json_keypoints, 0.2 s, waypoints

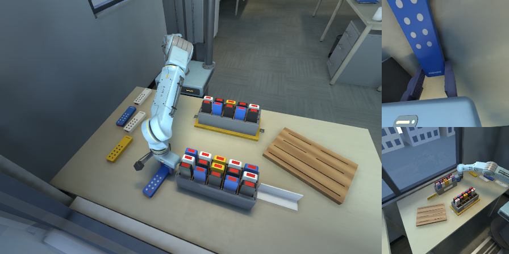R 731 217 18, 14 -3 -99, -21 -98 0, 39. Base. Camera 999 465 624, -61 -26 -75, -33 94 -5
{"arm": {"points": [714.2, 220.9, 136.6, 736.8, 246.2, 17.7, 724.4, 188.1, 17.8]}, "base": [0.0, 0.0, 0.000]}

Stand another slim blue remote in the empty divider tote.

{"arm": {"points": [713.9, 220.0, 138.2, 732.8, 227.1, 19.5, 728.8, 207.6, 19.4]}, "base": [0.0, -0.5, 0.000]}
